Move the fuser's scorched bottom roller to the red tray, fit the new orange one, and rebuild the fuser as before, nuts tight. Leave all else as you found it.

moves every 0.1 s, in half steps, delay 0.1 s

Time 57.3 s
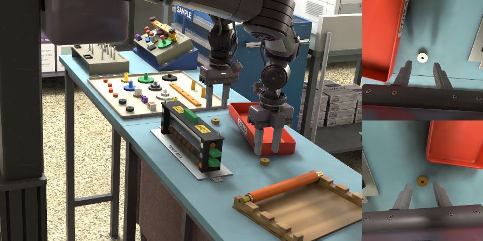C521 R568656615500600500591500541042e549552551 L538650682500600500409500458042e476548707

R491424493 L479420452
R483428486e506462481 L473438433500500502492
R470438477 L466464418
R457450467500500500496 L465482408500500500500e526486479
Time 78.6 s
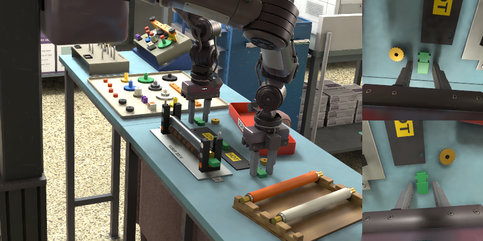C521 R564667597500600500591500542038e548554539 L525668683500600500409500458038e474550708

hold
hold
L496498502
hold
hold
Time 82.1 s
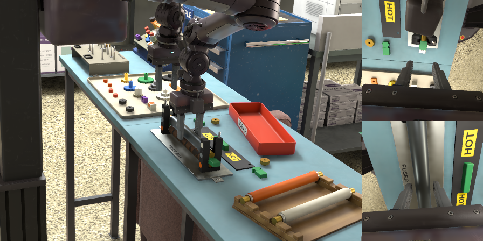C521 R517658628500600500591500542041e545553570 L499637667500600500409500458038e459534718

hold
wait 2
R498500498
hold
hold
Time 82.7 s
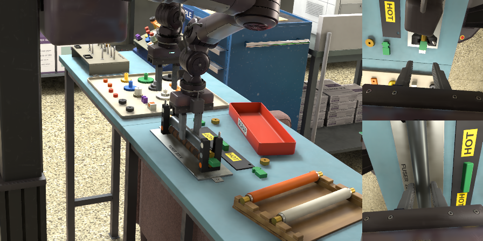C521 R517658628500600500591500542027e545553570 L499637667500600500409500458038e459534718

hold
hold
hold
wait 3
R500500496 L500500496
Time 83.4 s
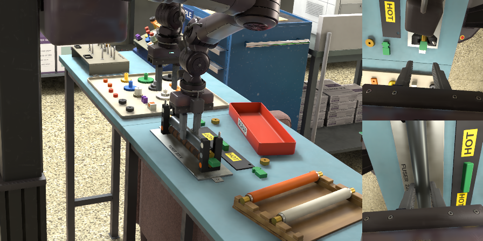C521 R517658628500600500591500542027e545553570 L499637667500600500409500458038e459535718

hold
hold
hold
R498482496 L498498496
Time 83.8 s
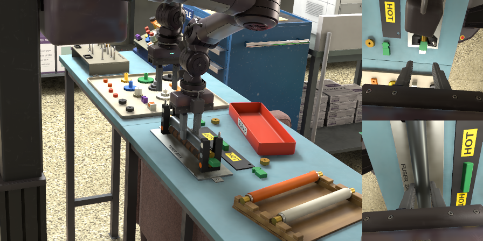C521 R517658628500600500591500542027e545553570 L499637666500600500409500458038e459535718

R498464496
R498450496
R498444496
R500440496
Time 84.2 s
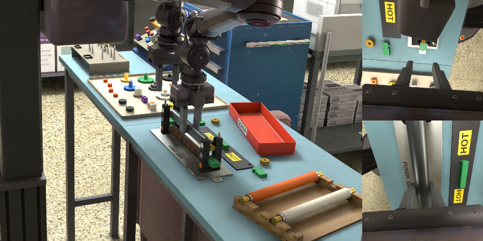C521 R517650628500600500591500542027e547548568 L499637666500600500409500458038e459535718

R501438494
R509438487500498500500e507448491
R521442476500490500500e511436475
R539464456500468500500e513454449
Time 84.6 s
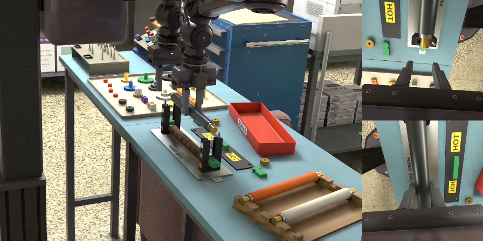C521 R519636626500600500590500543027e549537564 L499637666500600500409500458038e459534718

R555486433500448500500e512468425
R566496422500440500500e506474418
R571500421500440500500e501486414
R571500421500442500500
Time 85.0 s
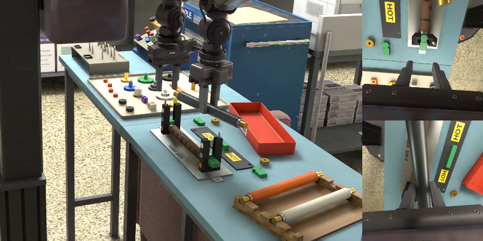C521 R532634612500600500567500574027e551532546 L499637666500600500409500458038e459535718

R569496421500442500500
R568496423498440500500
R571498421498440498500
R571498421500440498500
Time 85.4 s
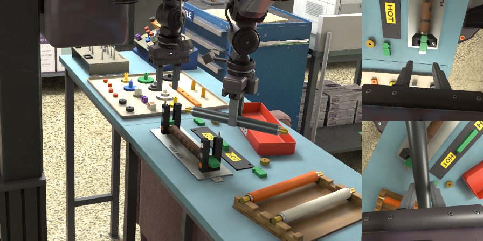C521 R548634595500600500528500596027e548529528 L500637666500600500409500458038e459535718

R570498423500442500500
R570498423500442500500e480508444
R571498421500440498500
R569502421498434498500
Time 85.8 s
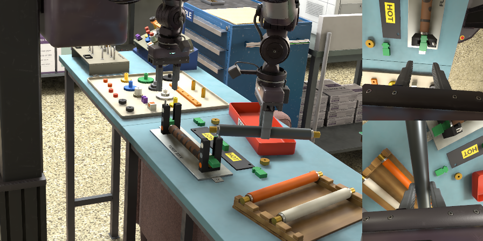C521 R564633578500600500484500599027e543529514 L500637666500600500409500458038e459535718

R564508428498434500500
R557526437500446500500e495518487 L498498502
R545548450500464498500e502530500
R527570469500482498500e510534515
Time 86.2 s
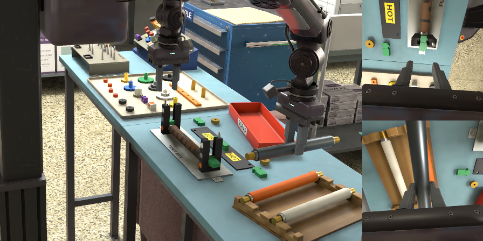C521 R578638563499600500444500583027e541532511 L500637666500600500409500458038e459534718

R511580487e516548524
R500566498e512546521
R496544502
R496518504
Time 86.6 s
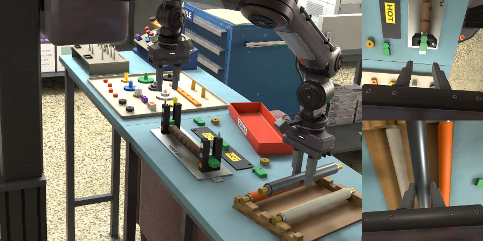C521 R581654560500600500440500580027e543540514 L500637666500600500409500458038e459534718

hold
hold
R498496500
hold
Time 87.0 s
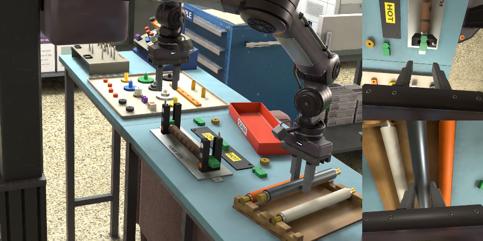C521 R581656560500600500440500580027e543540514 L499637666500600500409500458038e459534718

hold
R496496502
R496494504
hold
R498496502500498500500
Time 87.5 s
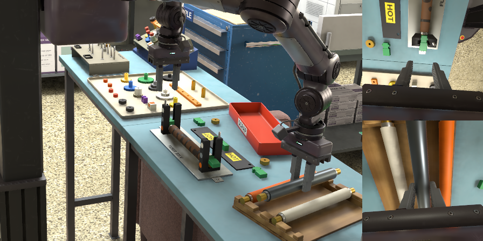C521 R581655560500600500440500580027e543540514 L500637666500600500409500458038e459534718

hold
hold
R500508502502500496500
R504518502505500492500
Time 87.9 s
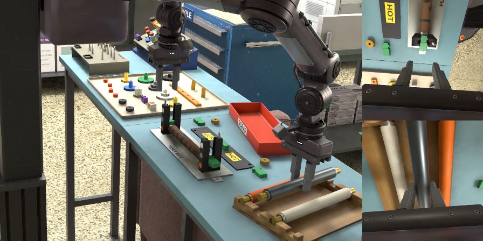C521 R581656561500600501439500580027e543541514 L500637666500600500409500458038e459534718

R502522502505502492500
R498520500
R496514500500500498500
R494510499
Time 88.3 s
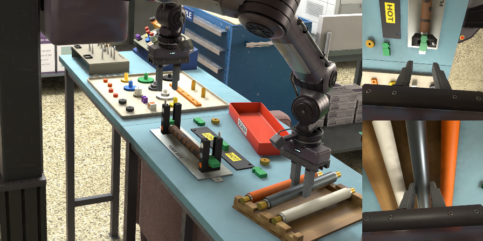C521 R582661561504600503440500580027e542543514 L500637666500600500409500458038e459534718

R492506497498500502500
R492504497497500506500
R496504500495500506500
R498504502496500504514
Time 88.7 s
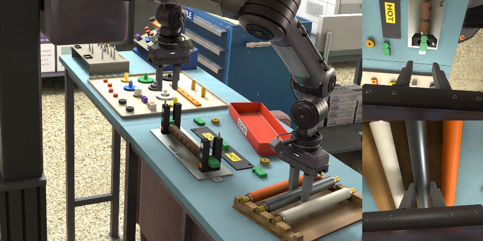C521 R581663560502600501440500580027e543544516 L500637666500600500409500458038e459534718

R498502502498500502500
hold
hold
hold
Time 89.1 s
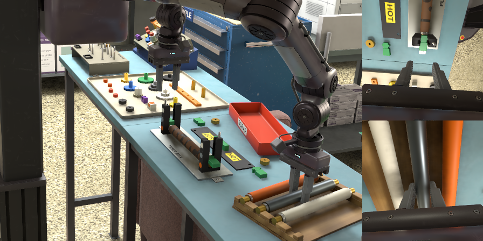C521 R581664561500600500440500580036e544544517 L500637666500600500409500458038e459534718

hold
hold
hold
R498478500 L503512486
R496454500 L509528475
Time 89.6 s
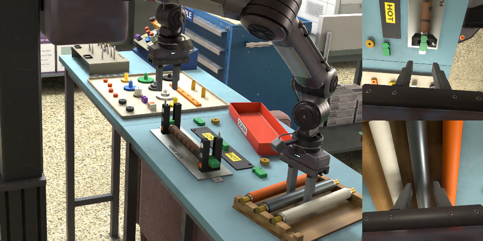C521 R581663560500600500440500580041e544544517 L500637666500600500409500458038e461535718

R494428501 L506558479
R487410505 L501580490
R472408519500504502500 L498576498
R455420531500516502497e493468487 L496560502
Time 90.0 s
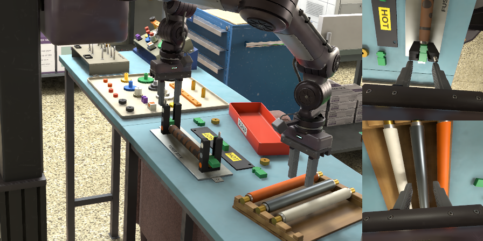C521 R580647561501600500440500580041e541536510 L502651662500600500409500458038e466544714

R446442537500550500500e496482498 L496542502
R442466538500582500500e500498500 L498528502
R431484547500596502500e507510511 L498512500
R420494556500598502500e514516522
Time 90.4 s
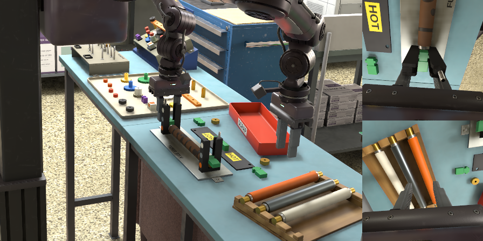C521 R568636570500600500481500598038e540535509 L501660662500600500409500458038e467548713

R413498559500596500500e517518530
R411498559500594500500e520514538
R411498559500594500500e523514549
R413500559500592500500e525518555
